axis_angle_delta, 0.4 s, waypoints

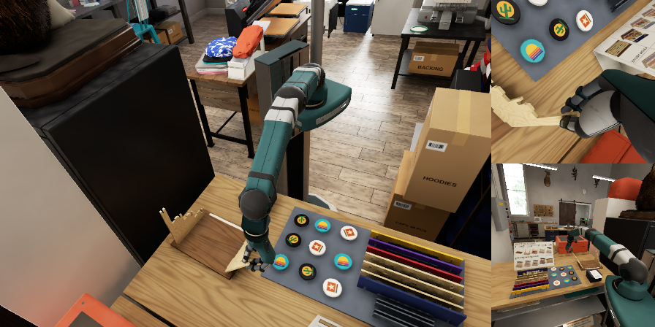R 394 -635 1053, -43 -46 -78, 76 28 -59, 1, tips 16 38 124, 24 55 125, 7 54 125. Base. Camera 782 -832 1845, -62 39 -68, 63 77 -13

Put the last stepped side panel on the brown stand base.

position: -2.2 -0.8 1.4; rotation: 0.02 -0.02 -1.00 1.8; gripper: 1.9; thumb: 0.0 -1.1 0.0; index: 0.0 1.1 0.0; middle: 0.2 1.1 0.0
base: 0.0 0.0 0.0
